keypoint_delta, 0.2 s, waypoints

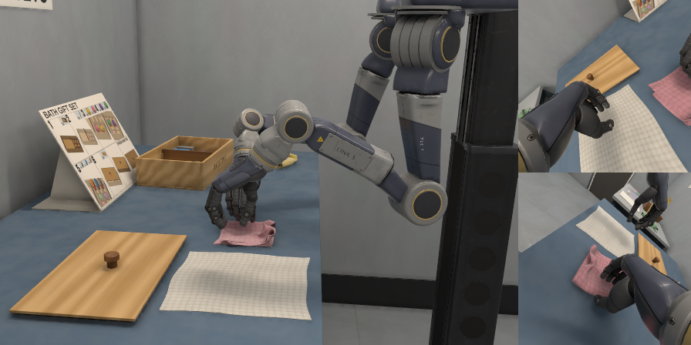R -11 436 1252, 4 100 -7, -9 -6 -99, 36, tips 15 21 124, 21 72 125, 4 72 125, -13 73 122, -28 75 109. L -44 368 1020, 0 100 5, 100 0 -9, 24, tips 15 -27 124, 21 -66 125, 4 -67 125, -12 -66 122, -27 -69 109. Base. Camera 475, 0 26 97, 100 -2 0

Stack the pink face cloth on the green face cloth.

R501509502498501498498500498t501500500i500500500m500500500r500500500l500500500 L500500500505500500496500501t500500500i500500500m500500500r500500500l500500500 B500500500
